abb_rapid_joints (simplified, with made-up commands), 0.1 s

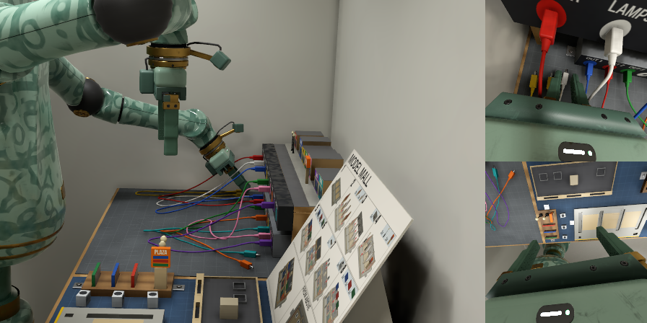R joints 114 49 -98 133 -108 104 -131, 325 -177 299, 0 0 -100, 0 -100 0, 110. L joints 36 50 -36 62 82 -45 -8, 588 478 38, 64 -11 -76, -18 -98 -1, 19. Torso joints 416. Base. Camera 222 -1349 539, 19 96 -23, 98 -18 3
T_ROB_R: MoveAbsJ [114.1,49.1,-98.4,132.8,-108.2,104.4,-130.6], v10, fine, tool0;
T_ROB_R: g_MoveTo 110.0;
T_ROB_L: MoveAbsJ [35.7,49.5,-35.6,61.6,82.1,-44.6,-7.7], v10, fine, tool0;
T_ROB_L: g_MoveTo 19.0;
Set_torso [415.5];
Set_base [0.0,0.0,0.0];

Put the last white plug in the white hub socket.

T_ROB_L: MoveAbsJ [36.3,47.1,-35.6,57.7,82.3,-43.1,-11.1], v200, fine, tool0;
Set_base [0.1,0.0,0.0];
